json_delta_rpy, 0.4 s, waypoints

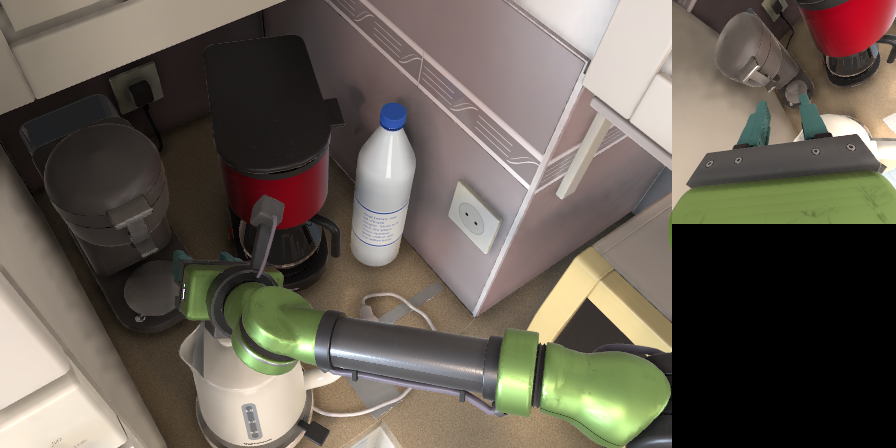R 514 237 321, 78 -1 -62, -33 -85 -40, 42. Camera 135 336 944, 45 -34 -82, -57 -82 3

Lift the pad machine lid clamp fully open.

{"arm": {"position": {"x": 42.3, "y": 31.1, "z": -19.0}, "rotation": {"roll": -22.7, "pitch": -5.9, "yaw": 16.1}, "grip": 0.41}}
